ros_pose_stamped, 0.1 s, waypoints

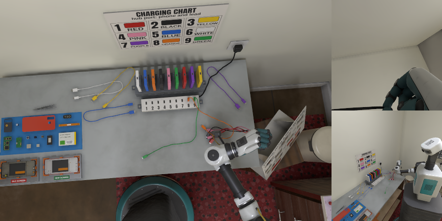R 256 -647 1130, -48 -86 -19, 48 -44 76, 0, tips 17 38 106, 20 47 107, 7 45 62, -10 43 56, -22 42 51. Base. Camera 368 -270 2091, 16 -6 -99, -41 -91 -1
pose: {position: {x: 0.2559, y: -0.6472, z: 1.1302}, orientation: {x: 0.769, y: 0.070, z: -0.357, w: 0.525}}
gripper: {position: 0.0000}
thumb: {thumb_x: 0.0171, thumb_y: 0.0376, thumb_z: 0.1057}
index: {index_x: 0.0198, index_y: 0.0471, index_z: 0.1067}
middle: {middle_x: 0.0067, middle_y: 0.0451, middle_z: 0.0623}
ring: {ring_x: -0.0105, ring_y: 0.0432, ring_z: 0.0556}
little: {little_x: -0.0220, little_y: 0.0422, little_z: 0.0509}
base: {forward: 0.0000, left: 0.0000, turn_left: 0.000}

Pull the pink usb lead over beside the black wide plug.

pose: {position: {x: 0.2735, y: -0.6221, z: 1.1922}, orientation: {x: 0.769, y: 0.028, z: -0.373, w: 0.518}}
gripper: {position: 0.0011}
thumb: {thumb_x: 0.0182, thumb_y: 0.0428, thumb_z: 0.1035}
index: {index_x: 0.0210, index_y: 0.0421, index_z: 0.1035}
middle: {middle_x: 0.0067, middle_y: 0.0442, middle_z: 0.0634}
ring: {ring_x: -0.0107, ring_y: 0.0429, ring_z: 0.0555}
little: {little_x: -0.0213, little_y: 0.0413, little_z: 0.0512}
base: {forward: 0.0007, left: 0.0000, turn_left: -0.001}
